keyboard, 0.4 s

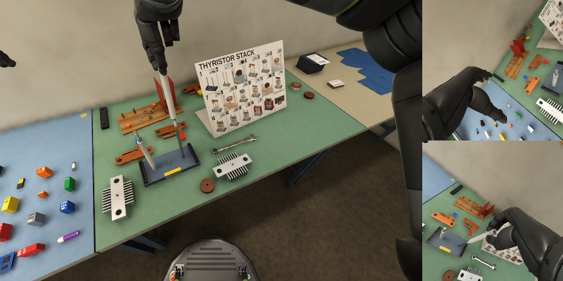R -105 178 339, 0 100 3, -43 -3 90, 7, tips 15 35 124, 24 56 125, 7 57 126, -10 43 56, -22 42 51. L -404 161 266, 0 100 0, 0 0 -100, 96, tips 15 12 123, 21 -106 124, 4 -106 125, -13 -107 122, -28 -104 102. Base. Head 0 48. Camera 560, 0 79 62, 100 0 0

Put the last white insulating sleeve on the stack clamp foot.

R> f8 s1 x7
